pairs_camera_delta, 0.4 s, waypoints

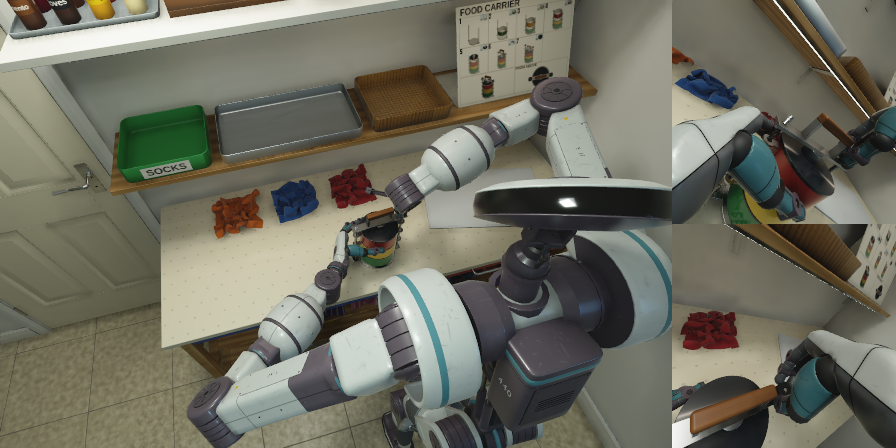R 219 -44 1274, 3 58 81, 44 -74 51, 18, tips 20 37 153, 34 73 154, 9 78 154. L 117 43 1315, 86 -23 45, 46 72 -52, 111, tips 21 5 154, 29 -127 154, 6 -125 155. Base. Camera 2036, -2 -58 -81

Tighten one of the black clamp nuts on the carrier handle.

R: position x=-1 y=+0 z=+0 rotation rx=+0.0 ry=+2.1 rz=+2.7 grip=+2 thumb thumb_x=+0 thumb_y=-1 thumb_z=+0 index index_x=+0 index_y=+1 index_z=+0 middle middle_x=+0 middle_y=+1 middle_z=+0 | L: position x=+1 y=+0 z=+0 rotation rx=-0.3 ry=+0.3 rz=+0.1 grip=-15 thumb thumb_x=+0 thumb_y=-12 thumb_z=+2 index index_x=+0 index_y=+7 index_z=+2 middle middle_x=+0 middle_y=+5 middle_z=+0 | base forward=+0 left=+0 turn_left=+0.0
